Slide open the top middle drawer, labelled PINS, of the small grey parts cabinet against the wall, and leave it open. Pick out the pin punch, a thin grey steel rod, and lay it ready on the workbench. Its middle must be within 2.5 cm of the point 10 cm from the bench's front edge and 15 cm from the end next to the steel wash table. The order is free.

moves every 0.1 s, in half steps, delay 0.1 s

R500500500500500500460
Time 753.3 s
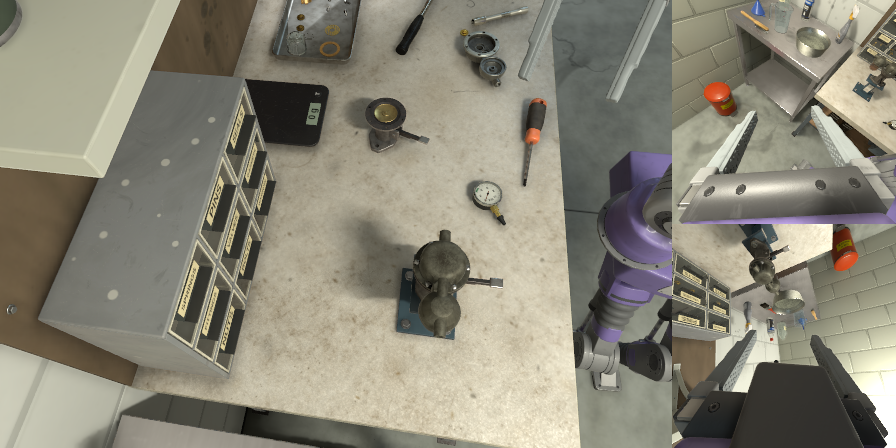C563 R556602338466561428581481445080e654604328 L684624237428562469445476580080e728603358

R492504500503500503460
R482510498511502507460
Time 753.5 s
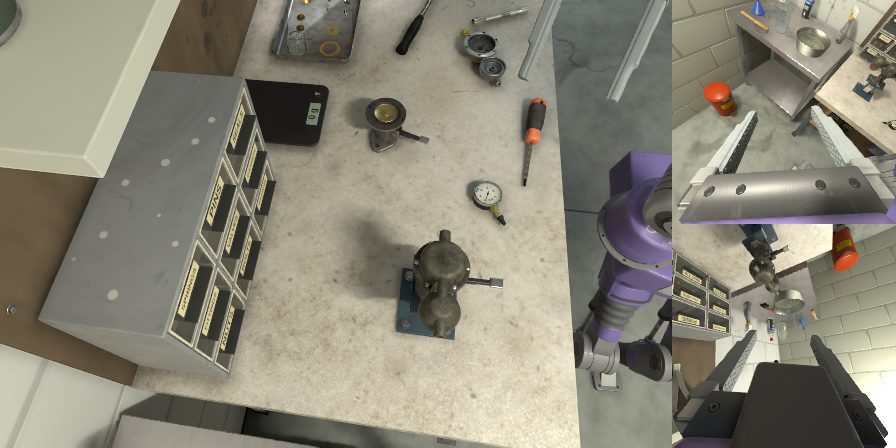C563 R556602338466561429581481445080e654604328 L684624237428562469445476580080e728603358

R468518496516502512500
R458522496519502515460
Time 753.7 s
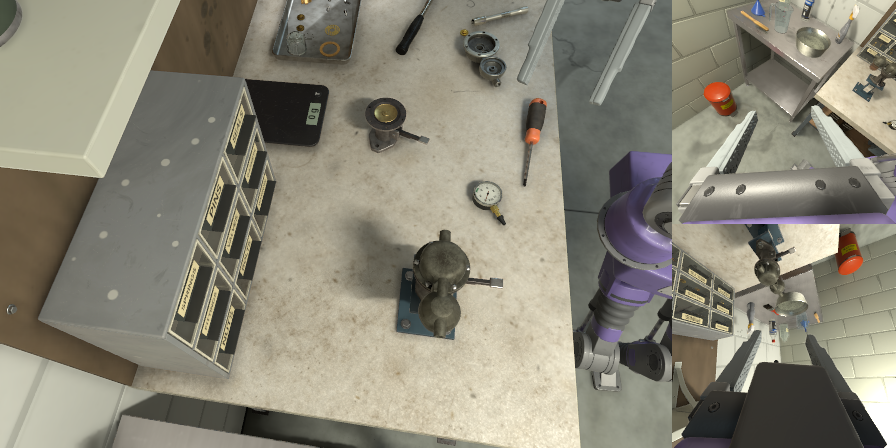C563 R554604337464564432582486444058e655604328 L684624237428562469445476580080e728603358

R448528495524504518468
R439532495526504521500
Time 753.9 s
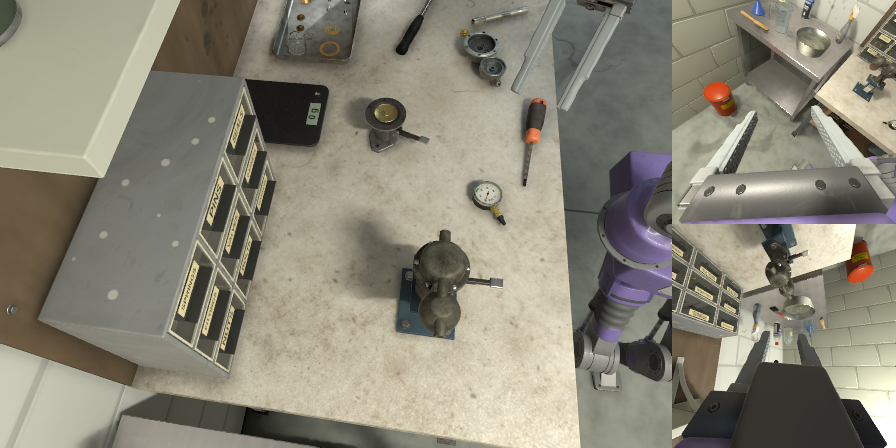C563 R549607337460566437582495443039e656604328 L684624237428562469445476580080e728603358

R434534494528504521500
R430534493528504521500
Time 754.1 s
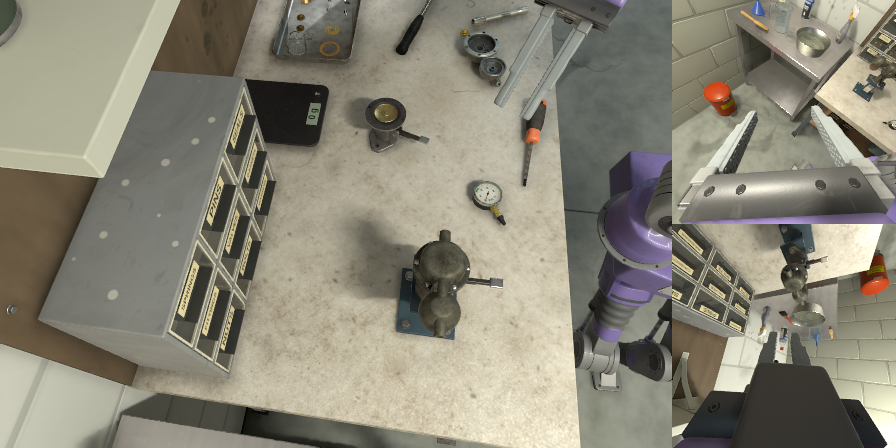C563 R542610336453569444581507442019e657604329 L684624237428562469445476580080e728603358

R425536494529504524500
R421538493531506524500
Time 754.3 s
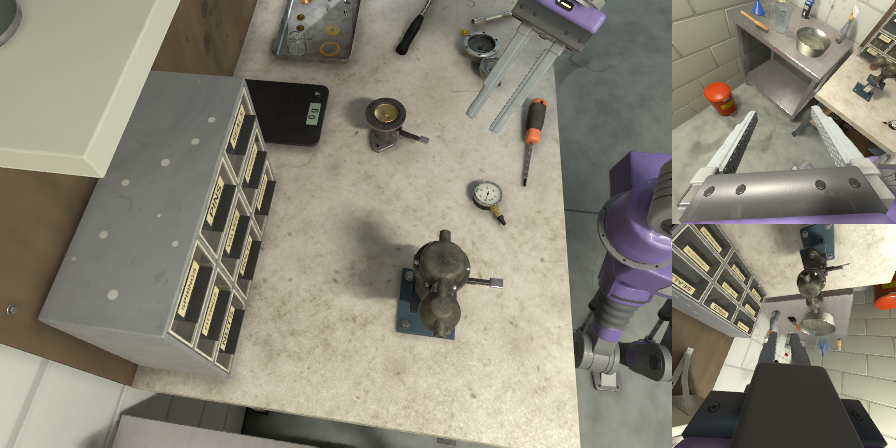C563 R534614335447570452579520442019e658604330 L684624237428562469445476580080e728603358

R419540492531506524500
R418540492529504524500
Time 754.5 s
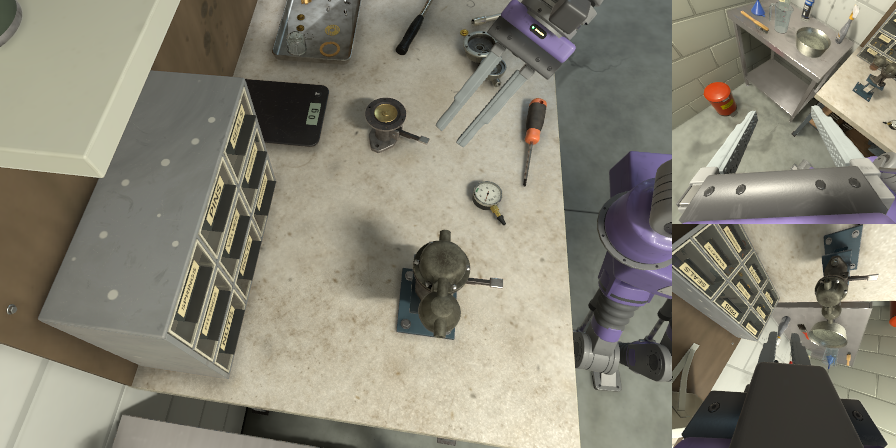C563 R526618334440570461576533444019e658603332 L684624237428562469445476580080e728603358

R416540491529504524500
R416538491531506524500
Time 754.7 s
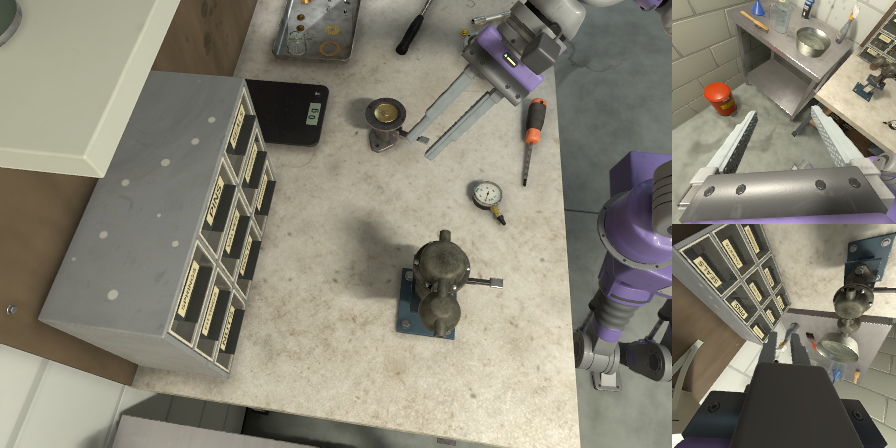C563 R517623333434568469572546447019e658603334 L684624237428562469445476580080e728603358

R416538491531506524500
R418538492531504524500
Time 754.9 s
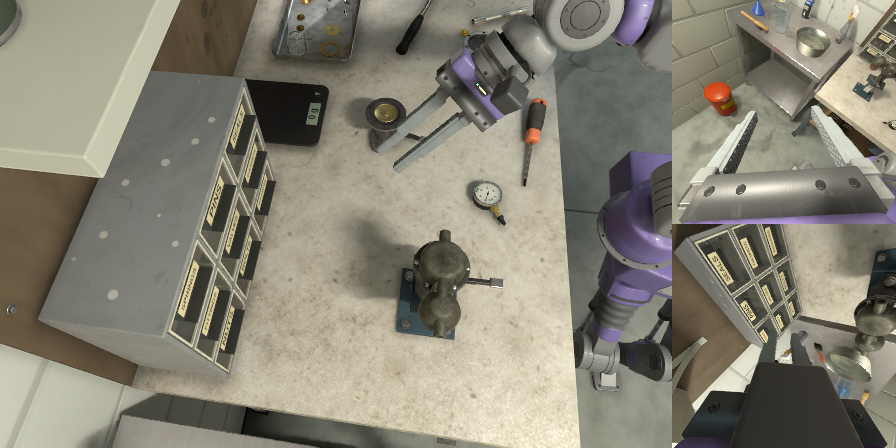C563 R508627332427565479566558452019e656602336 L684624237428562469445476580080e728603358

R418538492530504522500
R419536492530504522500
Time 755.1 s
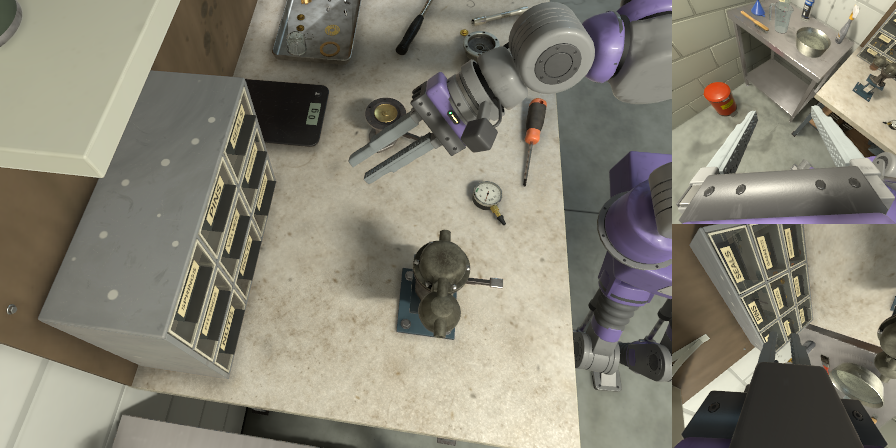C563 R499631331422561487560568459019e652602337 L684624237428562469445476580080e728603358

R422534491529504524500
R426532492529504524500
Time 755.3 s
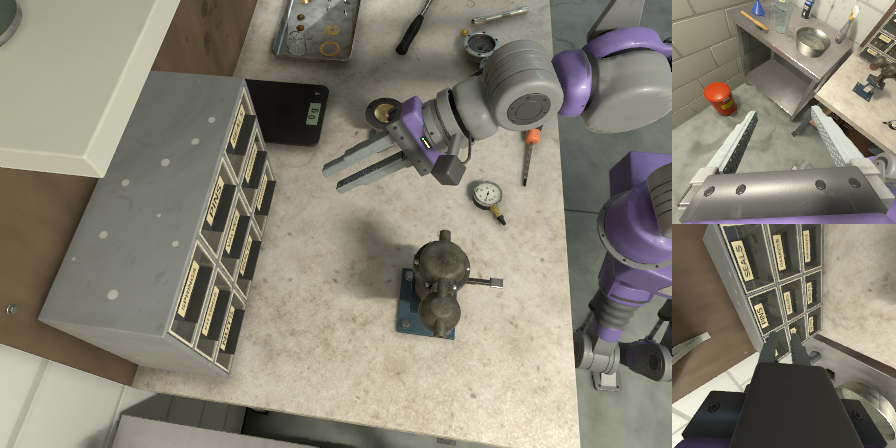C563 R490635331417555494554577466019e647601338 L684624237428562469445476580080e728603358

R430530491530504522500
R436528492528504521500
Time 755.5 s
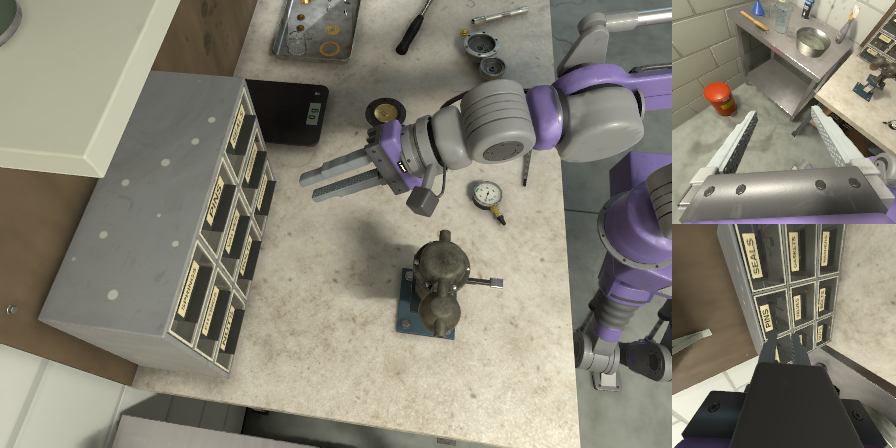C563 R482638330412548501546585474019e642601338 L684624237428562469445476580080e728603358

R442526494526504521500
R448522495524504518500
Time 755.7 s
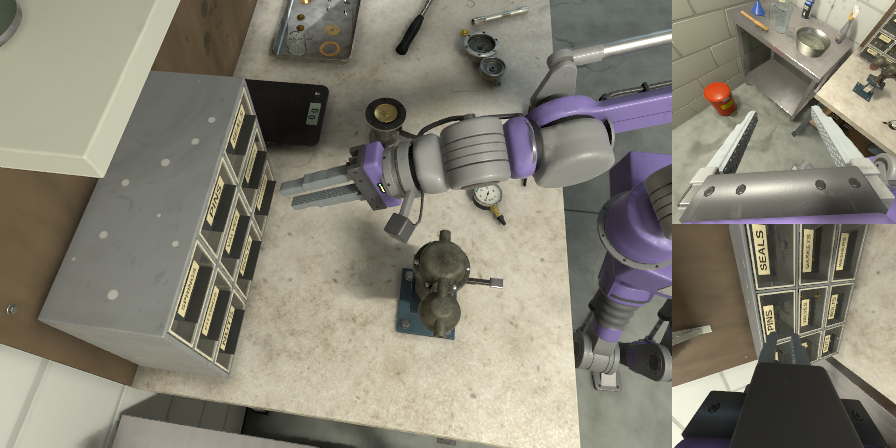C563 R475641329409540507539590482019e636601337 L684624237428562469445476580080e728603358

R458516496523504516500
R468512496517502513500
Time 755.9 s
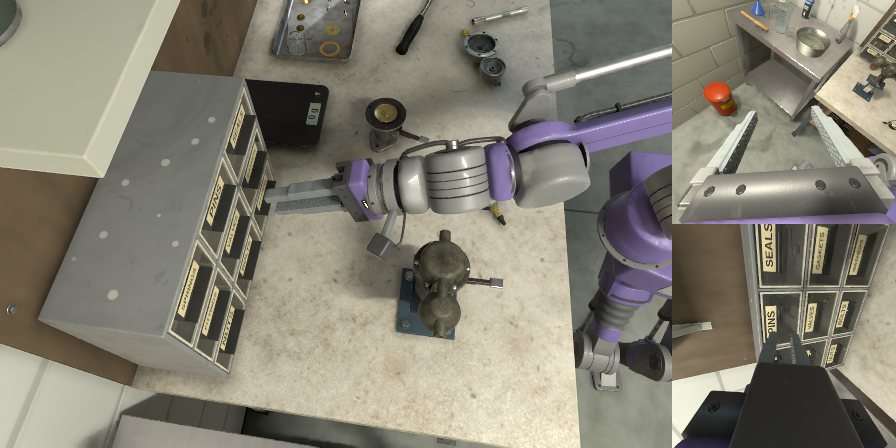C563 R470643328406533511532594489019e630602336 L684624237428562469445476580080e728603358

R480508497512502509500
hold
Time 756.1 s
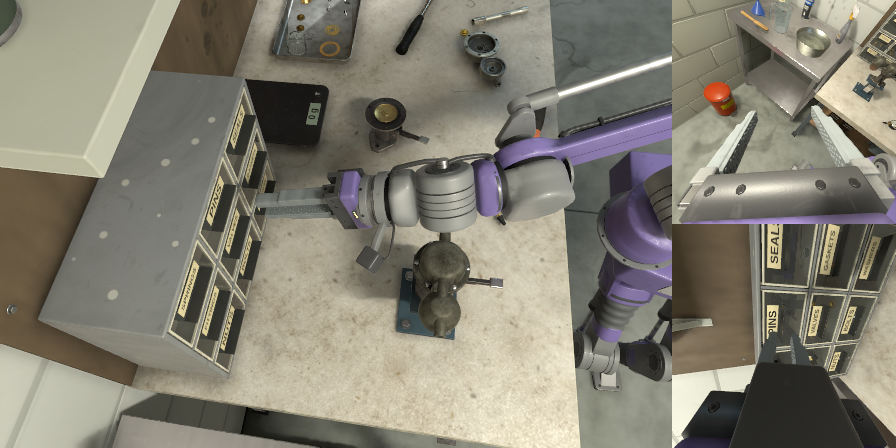C563 R467645327405529513528596495019e626603335 L684624237428562469445476580080e728603358

hold
hold
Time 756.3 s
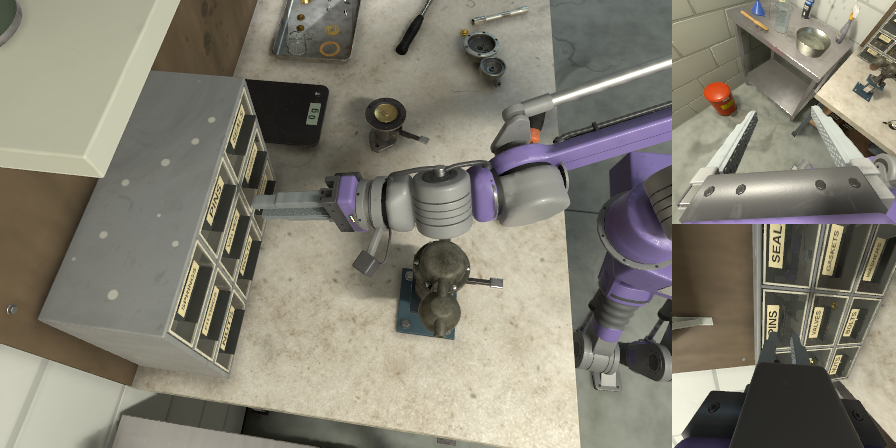C563 R466645327405527514527596496019e625603335 L684624237428562469445476580080e728603358

R500500500
R494500500
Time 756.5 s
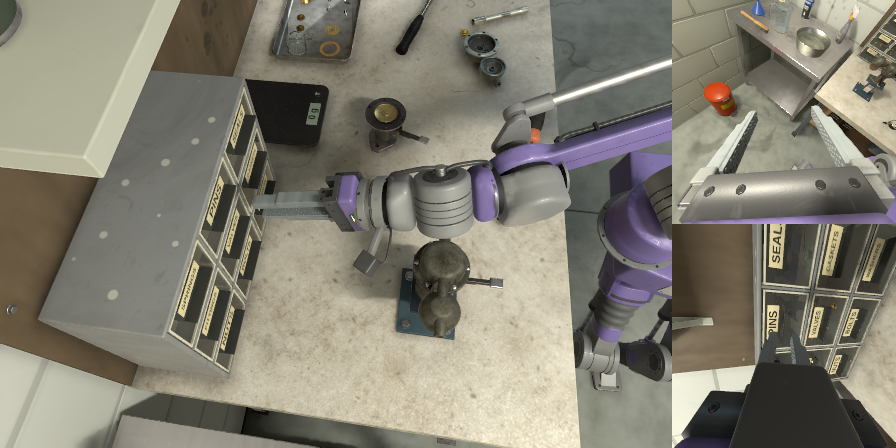C563 R466645327405527514527596496019e625603335 L684624237428562469445476580080e728603358

R479506503
R463510507
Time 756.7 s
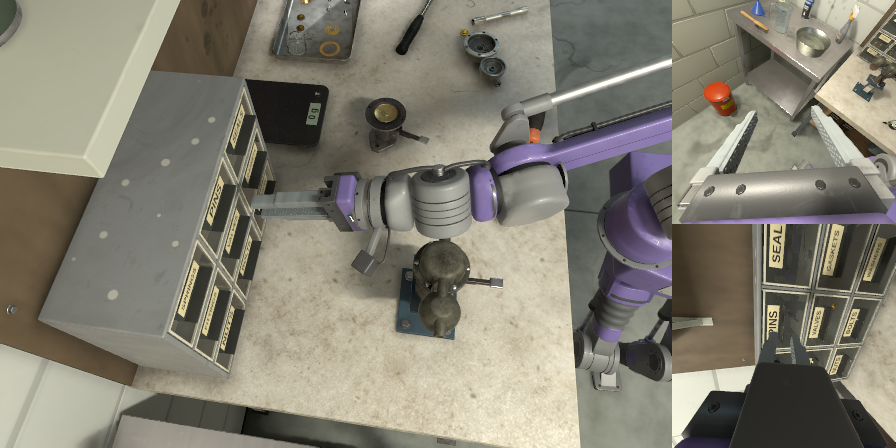C563 R465645327405527514527596496019e625604335 L684624237428562469445476580080e728603358

R452514509
R451514508
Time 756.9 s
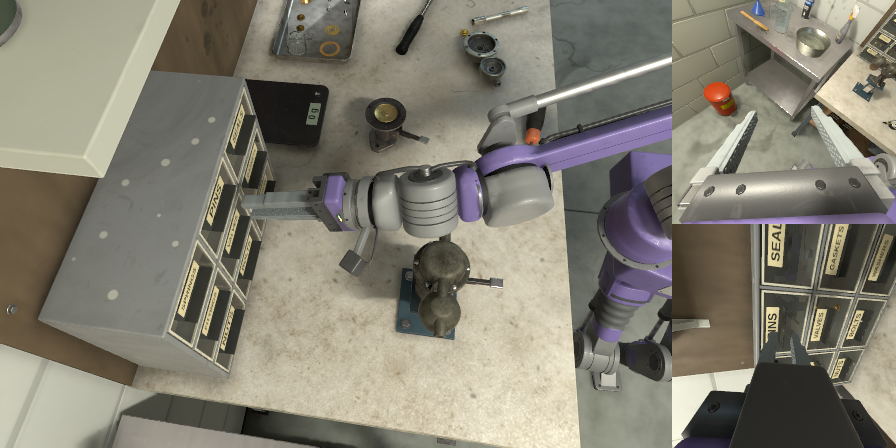C563 R461646328405527514527596496019e621604334 L684624237428562469445476580080e728603358

R459510506
R472506503
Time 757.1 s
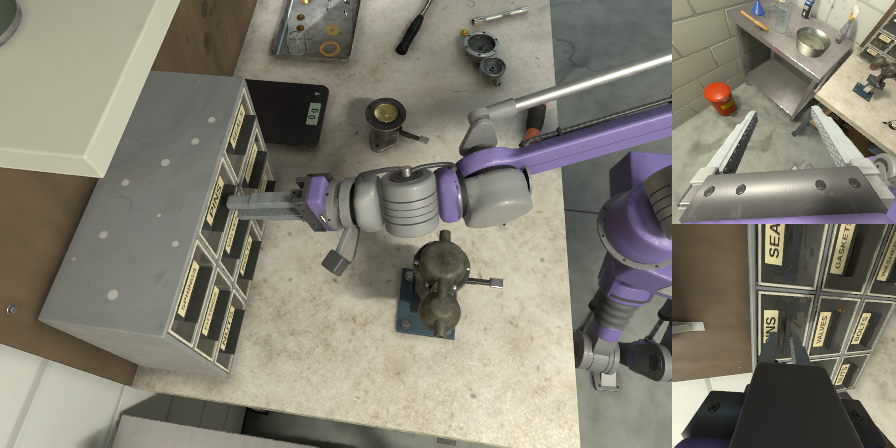C563 R455648329405527515527596496019e616606334 L684624237428562469445476580080e728603358

R487504501
hold
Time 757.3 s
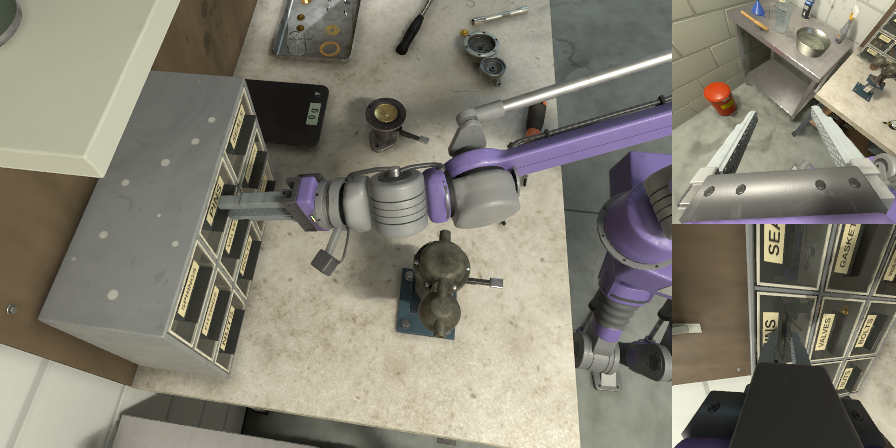C563 R453648329405527514527596496019e613607334 L684624237428562469445476580080e728603358

R500500500
hold
R500500500500500500481
hold
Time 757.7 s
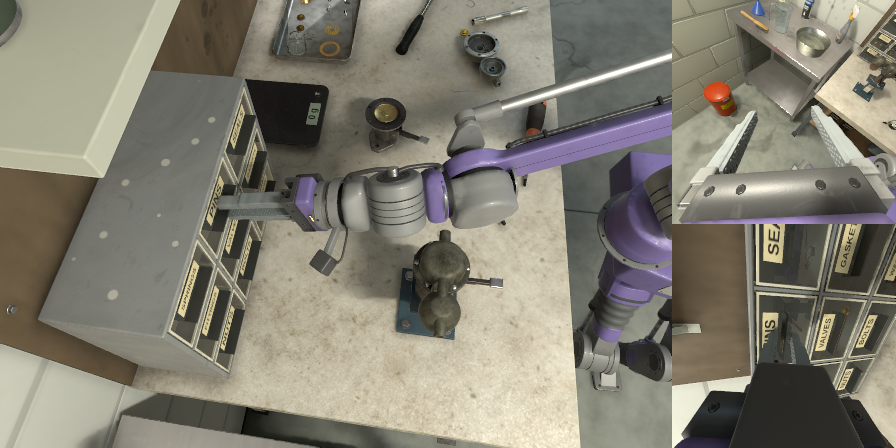C563 R453648329405527514527596496019e612607334 L684624237428562469445476580080e728603358

hold
hold
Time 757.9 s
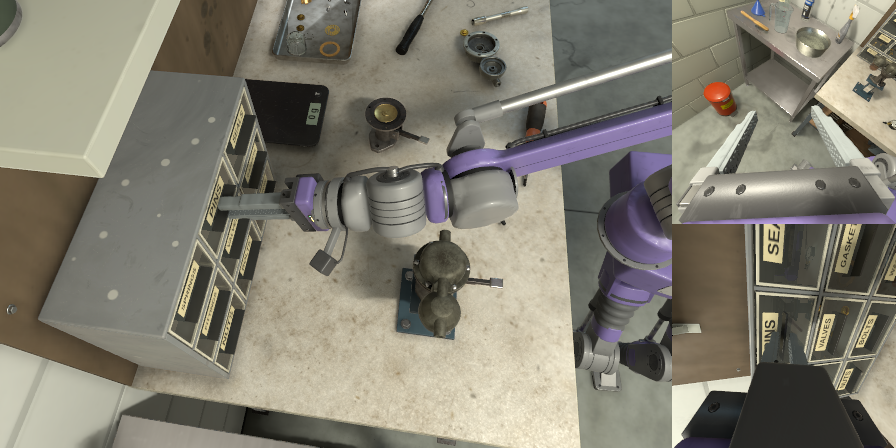C563 R453648329405527514527596496007e612607334 L684624237428562469445476580080e728603358

hold
hold
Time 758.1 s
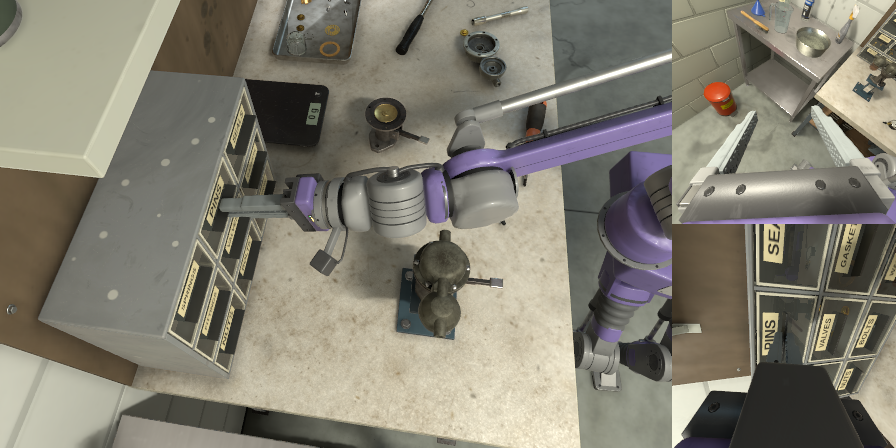C563 R453648329405527514527596496004e612607334 L684624237428562469445476580080e728603358

R502500499
R513500497
R526500496
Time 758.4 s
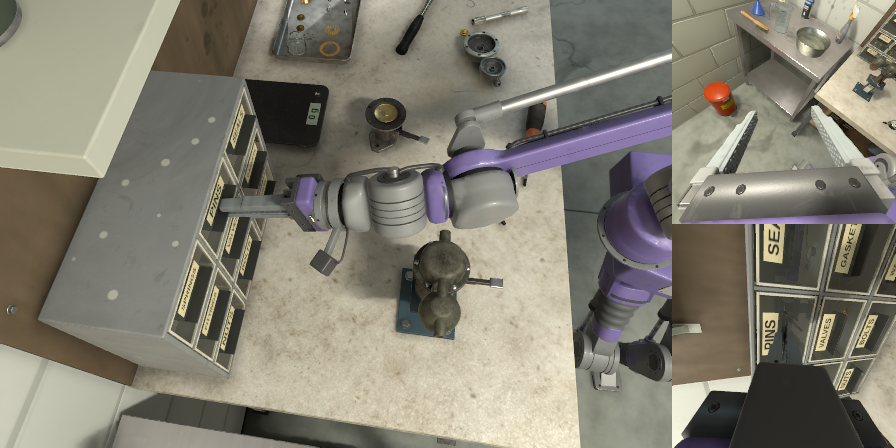C563 R453648329405527514527596496004e612607334 L684624237428562469445476580080e728603358

R541500494
R551500492
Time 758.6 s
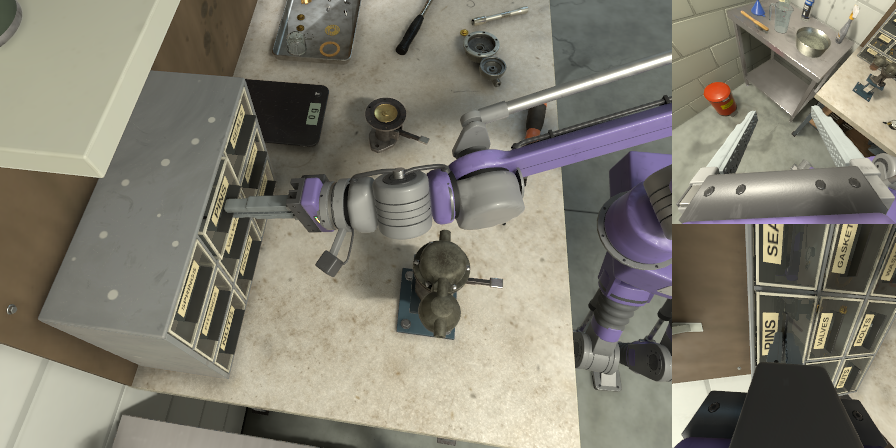C563 R456648329405527515526596496004e615607334 L684624237428562469445476580080e728603358

R558500490
R560500490
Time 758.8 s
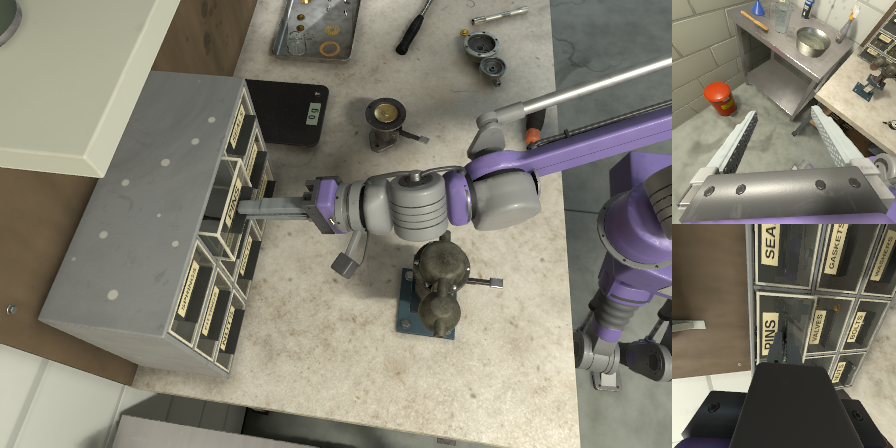C563 R461648328405526515526596496004e619605334 L684624237428562469445476580080e728603358

R560500490
R558500490
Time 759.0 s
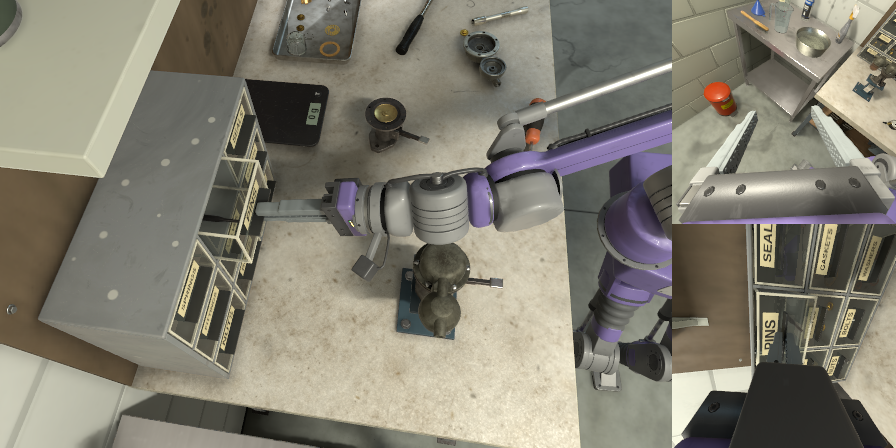C563 R467648327405526515526596496004e625603335 L684624237428562469445476580080e728603358

R556500491
R552500490
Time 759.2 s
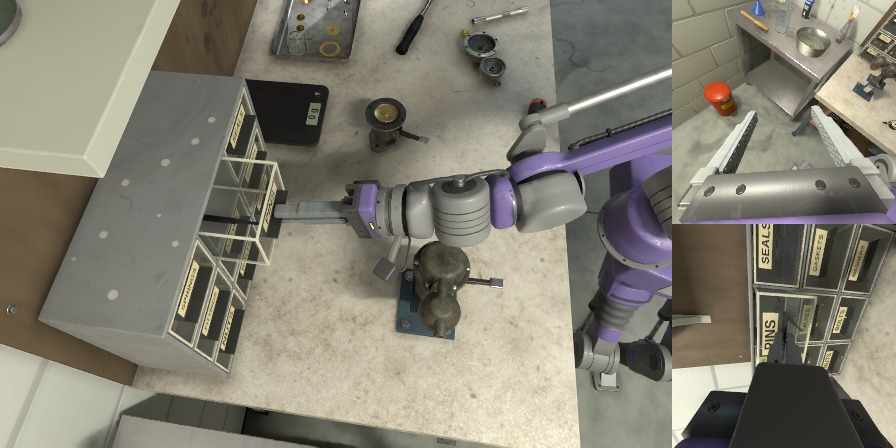C563 R474648326405526515526596496004e631602335 L684624237428562469445476580080e728603358

R541500494
R526500494
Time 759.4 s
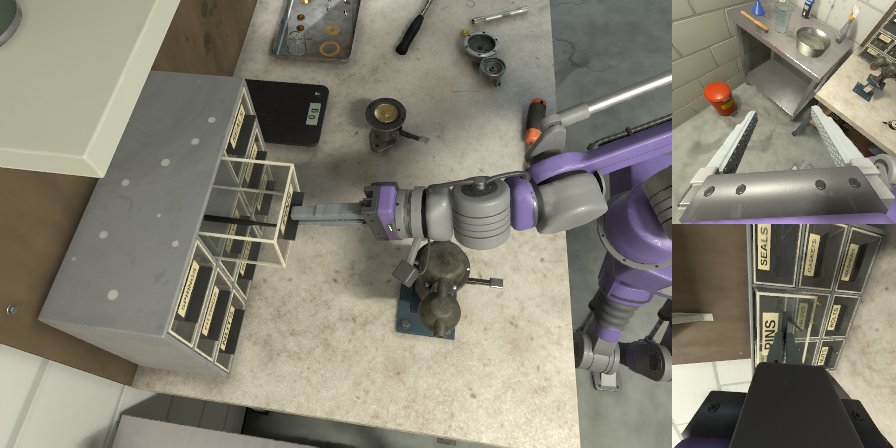C563 R479648325405526515526596496004e636602336 L684624237428562469445476580080e728603358

R513500497
hold
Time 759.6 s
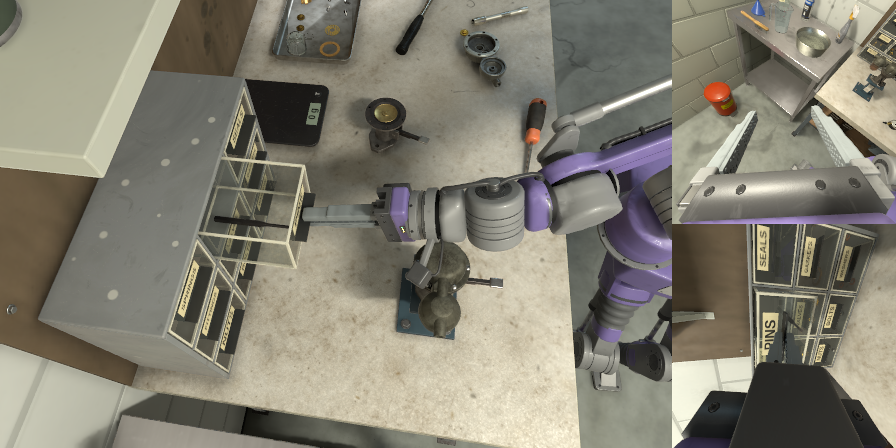C563 R482648325405527515526596496004e638601337 L684624237428562469445476580080e728603358

hold
R498500500499500498526
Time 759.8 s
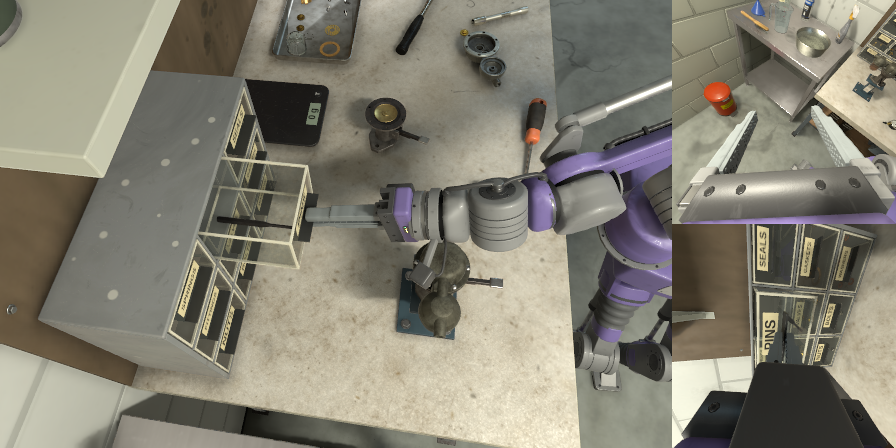C563 R483648325405527515526596496004e639601337 L684624237428562469445476580080e728603358

hold
hold
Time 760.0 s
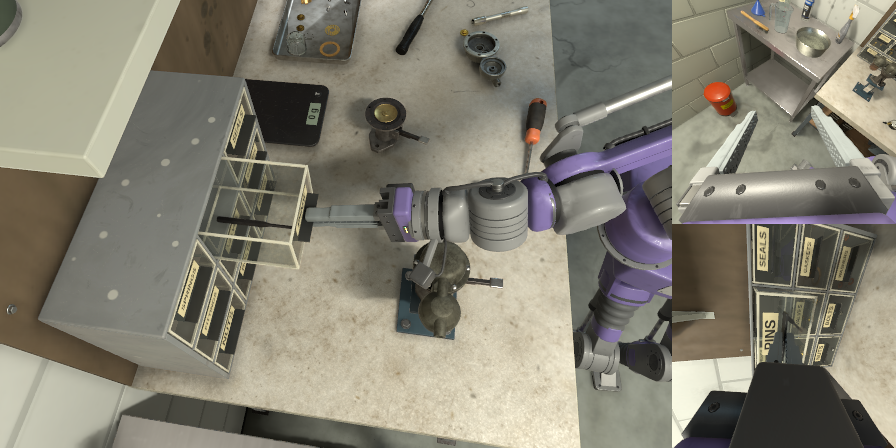C563 R483648325405527515526596496004e639601337 L684624237428562469445476580080e728603358

hold
hold
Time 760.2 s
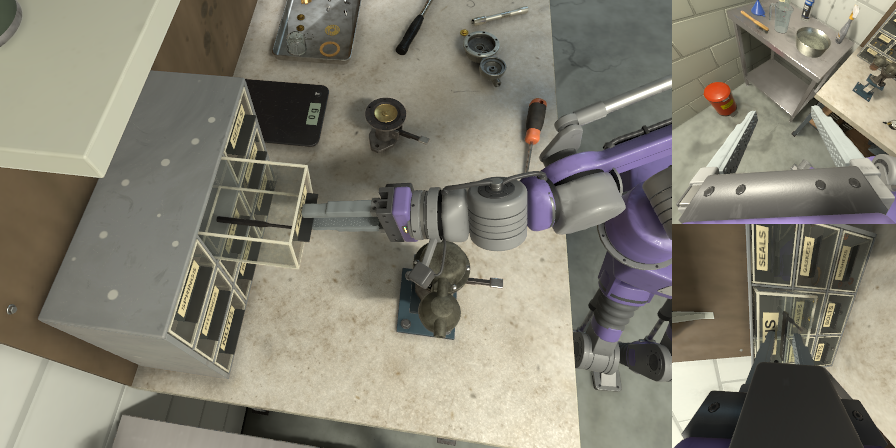C563 R483648325405527515527596496030e639601337 L684624237428562469445476580080e728603358

R509498498503496497500
R519496497508492494500
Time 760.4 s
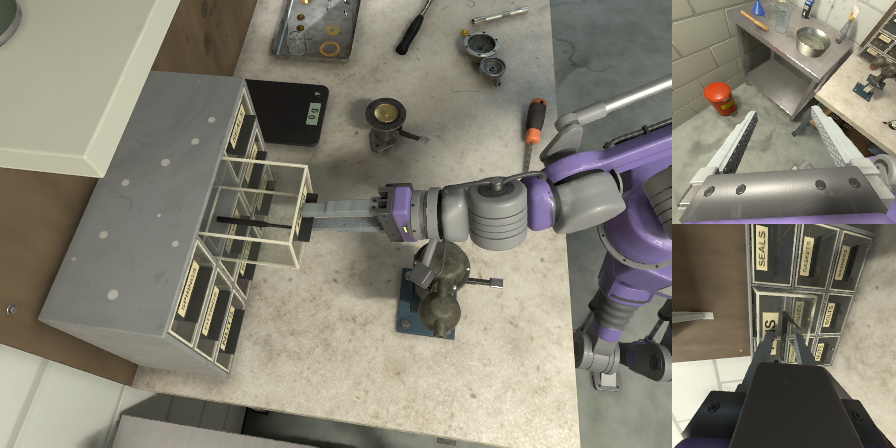C563 R483648325405528515527596495030e639601337 L684624237428562469445476580080e728603358

R528492497513490491500
R528486495516486487500
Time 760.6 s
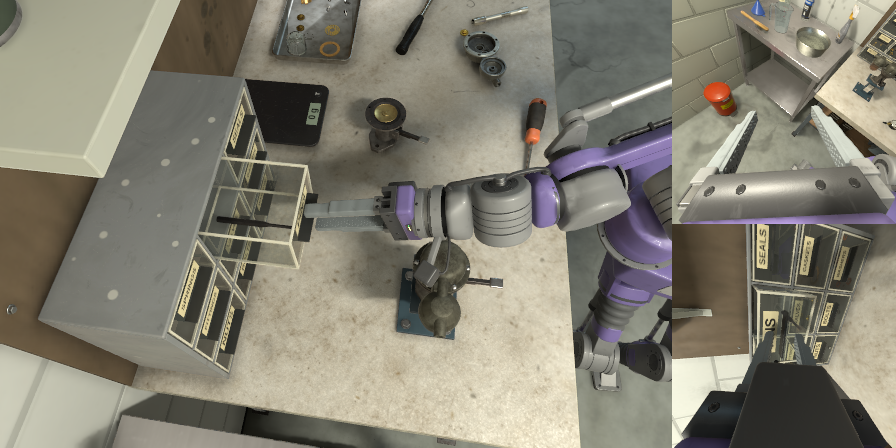C563 R485648324405529513530596499030e641601338 L684624237428562469445476580080e728603358

R522478495518482484500
R515472499521480483500
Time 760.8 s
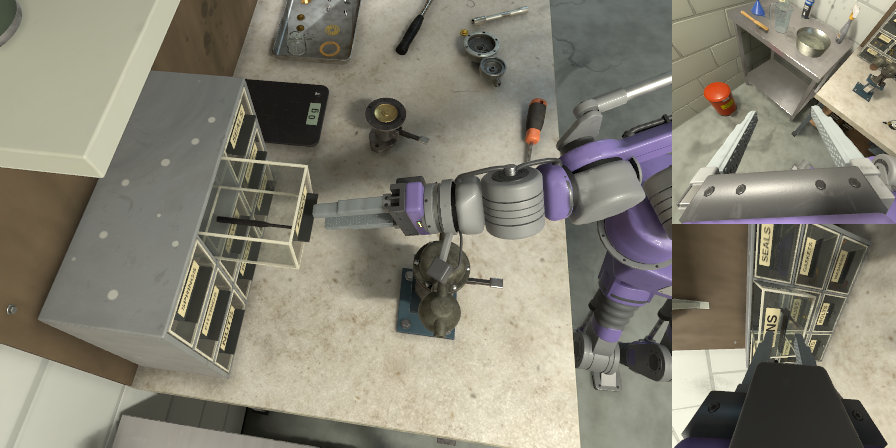C563 R488647324406533510534594506030e645601338 L684624237428562469445476580080e728603358

R506466500521478483500
R498462500523478483500
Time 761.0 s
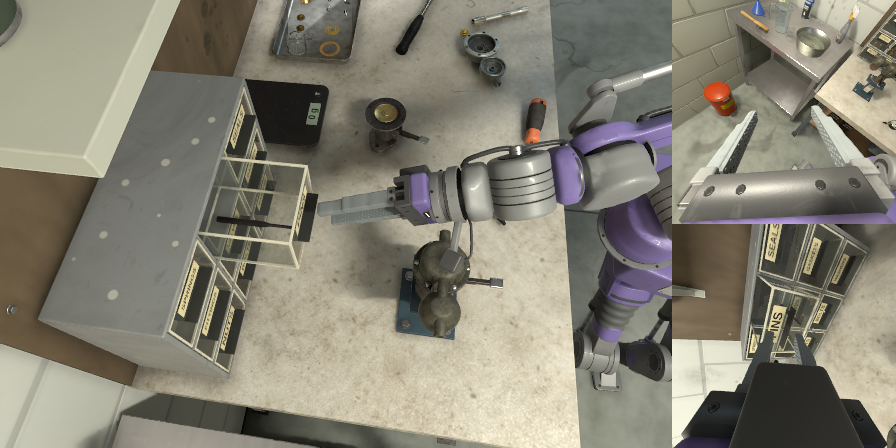C563 R490644324408539506539591515030e648601339 L684624237428562469445476580080e728603358

R492462500525476483500
R485462502525476483500
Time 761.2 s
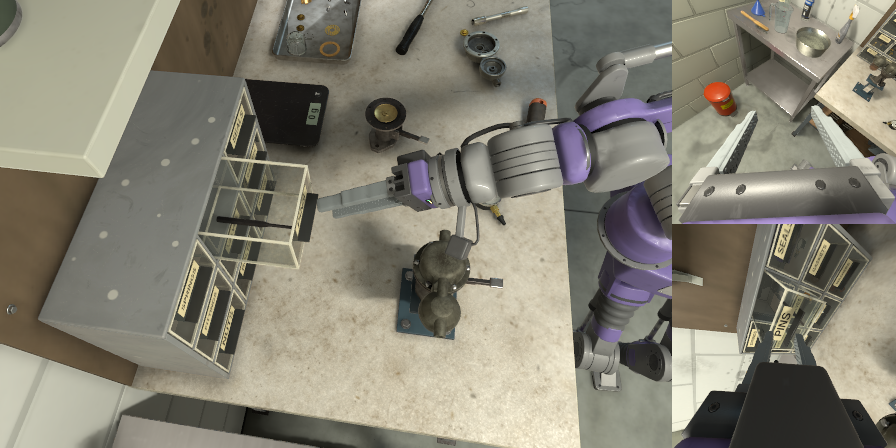C563 R490639324410544502543586526030e648601339 L684624237428562469445476580080e728603358

R481464503523476481500
R477468502523476481500
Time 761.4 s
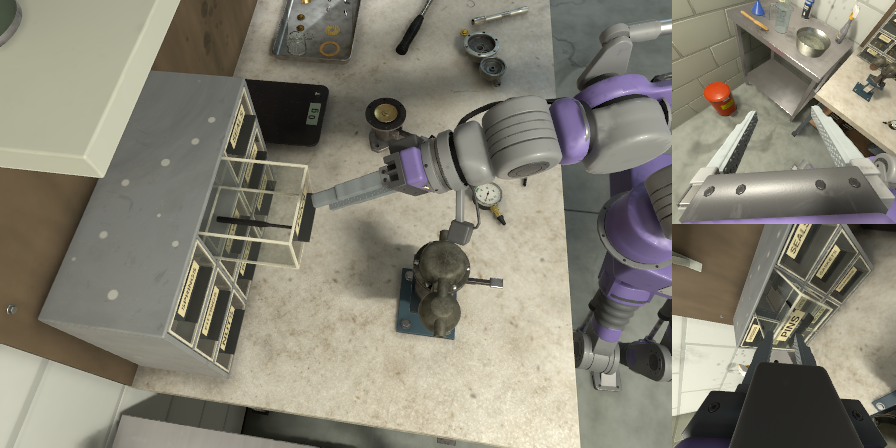C563 R488635324413550498546581537030e646601338 L684624237428562469445476580080e728603358

R472474503525476482500
R470480505525476482500
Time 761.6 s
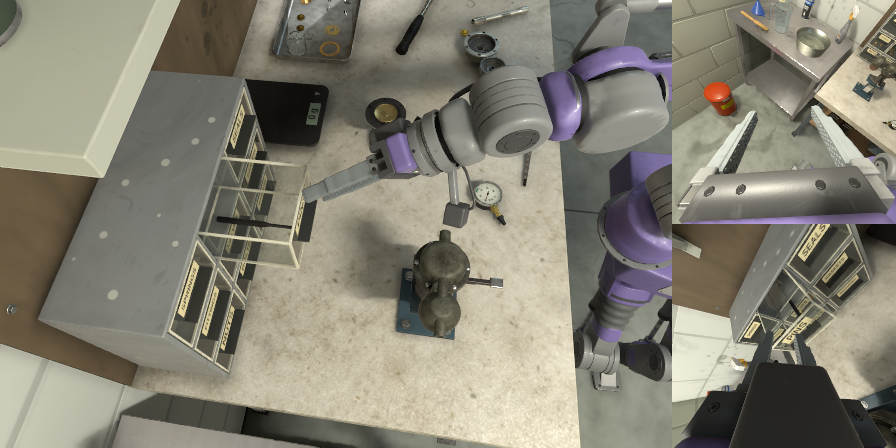C563 R486632324418556495548574548030e641601338 L684624237428562469445476580080e728603358

R470486505525476483500
R470494505525476483500
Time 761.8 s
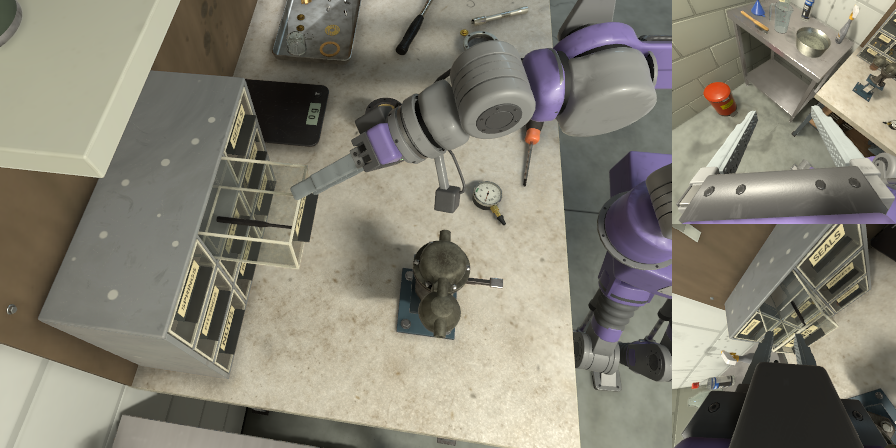C563 R483629325422563494548565559030e634602337 L684624237428562469445476580080e728603358

R470502505523478481500
R468512504523478481500
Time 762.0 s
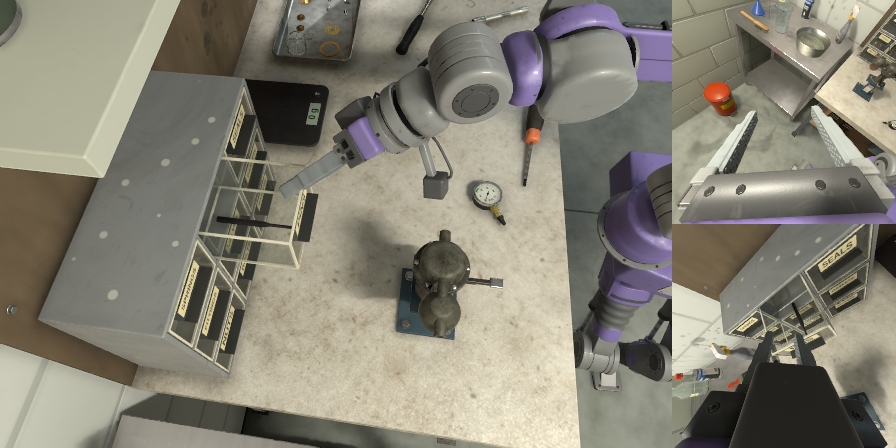C563 R479628325427568493546556569030e627603337 L684624237428562469445476580080e728603358

R470522505523476481500
R472528505523476481500
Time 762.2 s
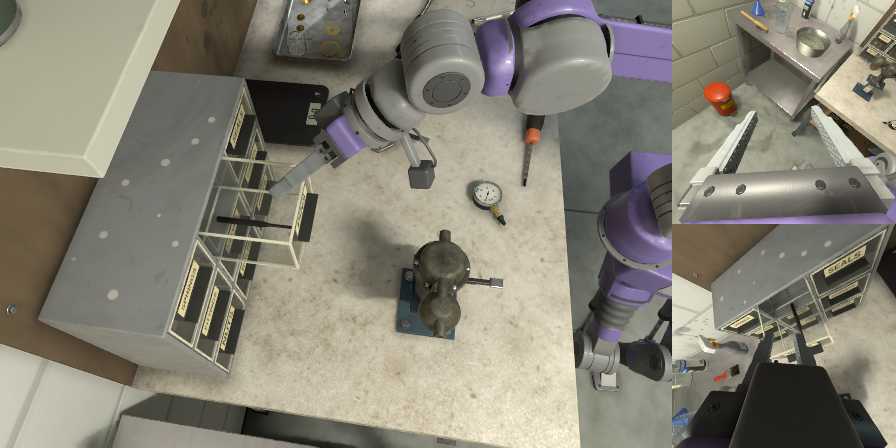C563 R476630326433574493544547577030e619605337 L684624237428562469445476580080e728603358

R474532504523478481500
R477536502525478482500
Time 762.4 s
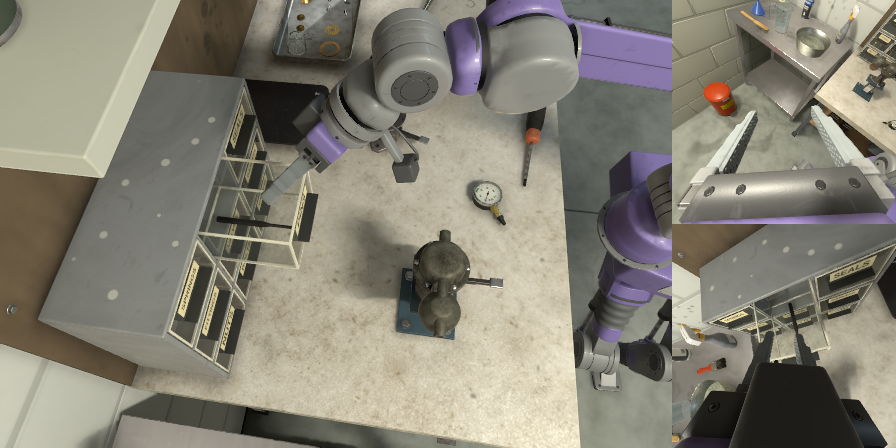C563 R473632326439579494539537584030e611607337 L684624237428562469445476580080e728603358

R479538503525478482500
R481538503523478483500
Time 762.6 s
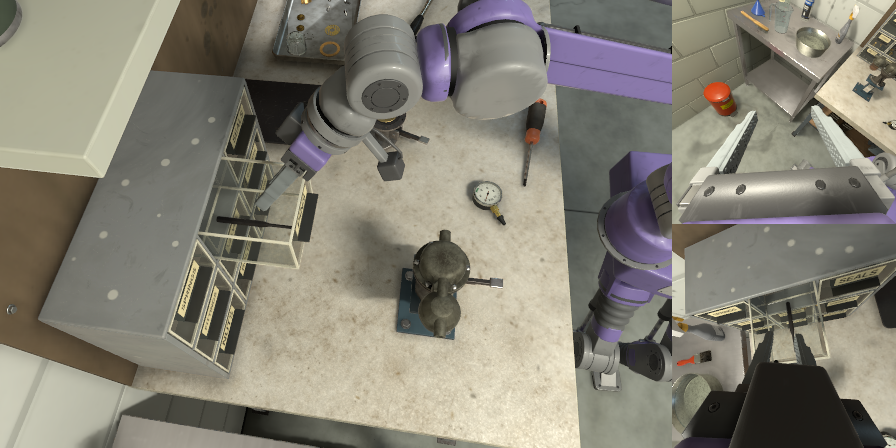C563 R471636327445583497534526590030e604611337 L684624237428562469445476580080e728603358

R483536504520480484500
R485534502518482484500
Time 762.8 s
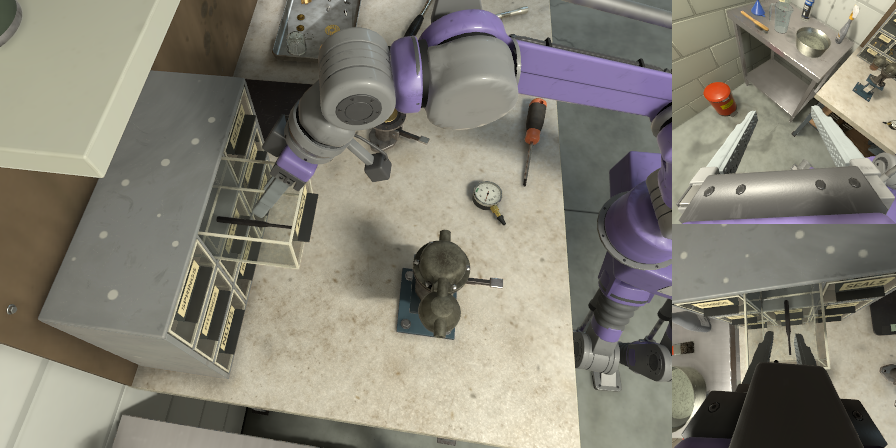C563 R468640327451587500528516595030e597614337 L684624237428562469445476580080e728603358

R487530501516484485500
R489524501513486489500
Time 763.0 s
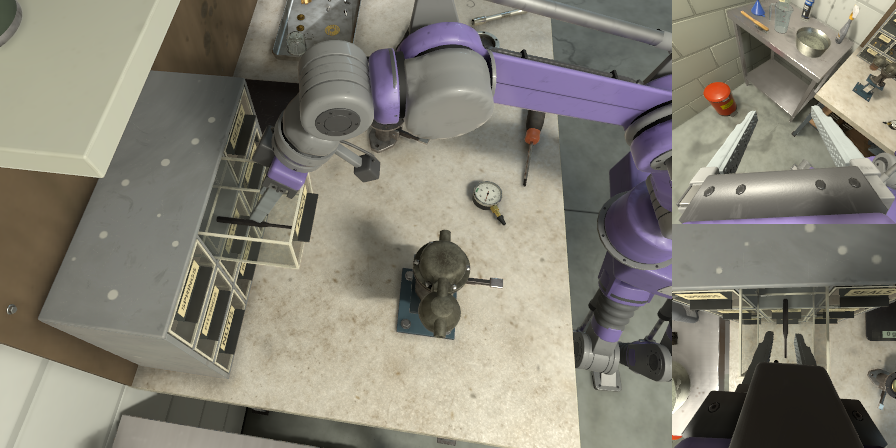C563 R467644327456590503522508597030e591619337 L684624237428562469445476580080e728603358

R494514500510492494500
R500506502
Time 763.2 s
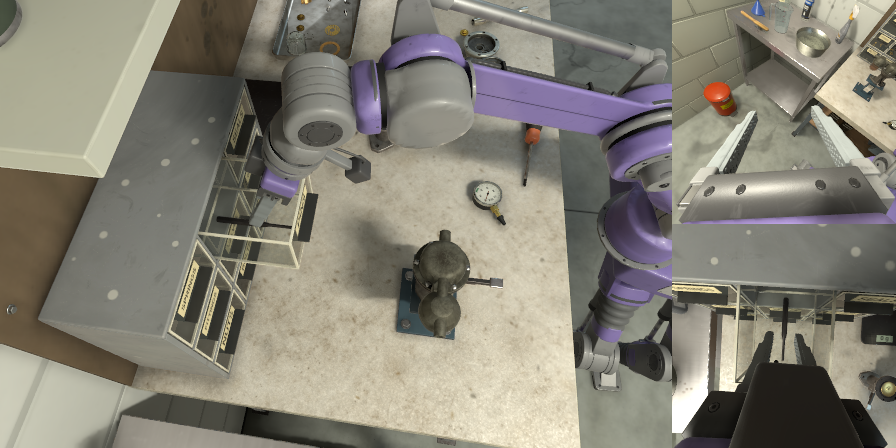C563 R465647327460591505517502599030e587623336 L684624237428562469445476580080e728603358

hold
hold
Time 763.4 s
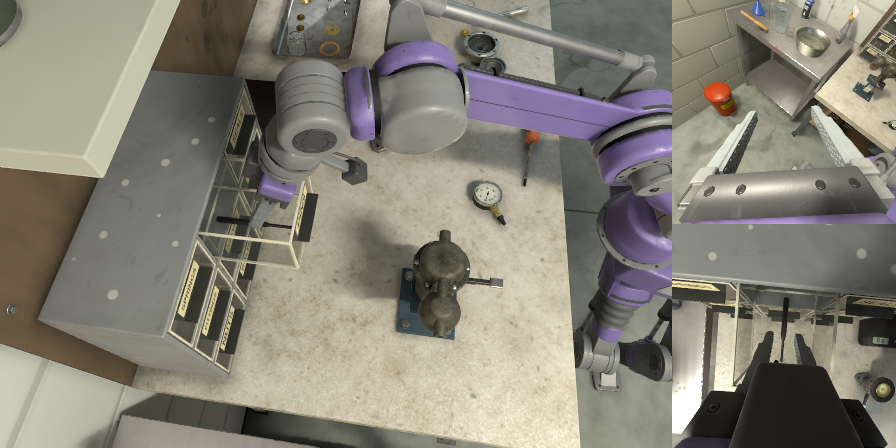C563 R465648327461592507515500599030e586624336 L684624237428562469445476580080e728603358

R498502500
R494514500
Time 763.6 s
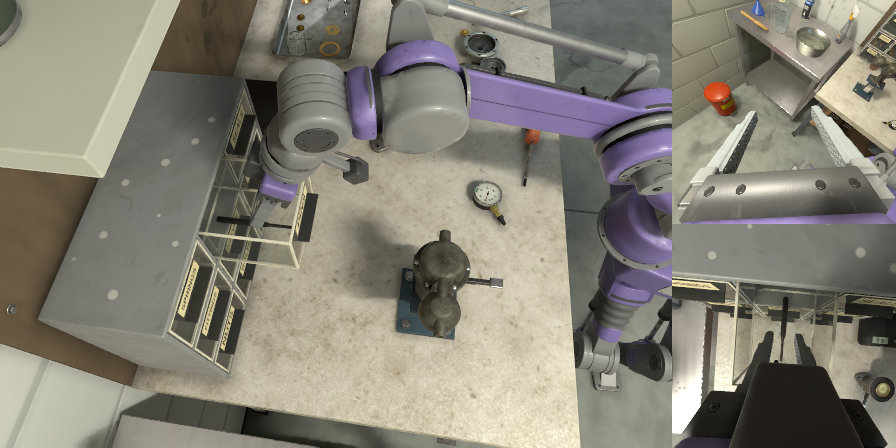C563 R466648328460592507516500599030e586623336 L685624237428562469445476580080e728603358

R487526501
R485536502
